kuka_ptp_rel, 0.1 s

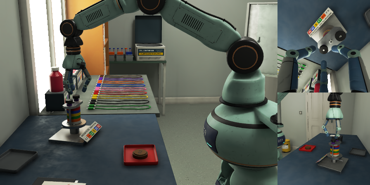R joints 18 51 59 1 66 -19, 618 -207 197, -1 -1 -100, 100 0 -1, 50, tips 0 -33 146, 29 16 146, -28 17 146. Torso joints 319. Base. Camera 416 1029 516, -5 -96 -26, -100 5 0

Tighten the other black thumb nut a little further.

PTP_REL {A1 0.00, A2 0.17, A3 -0.23, A4 0.00, A5 0.07, A6 0.00}
GRIP(50.3)
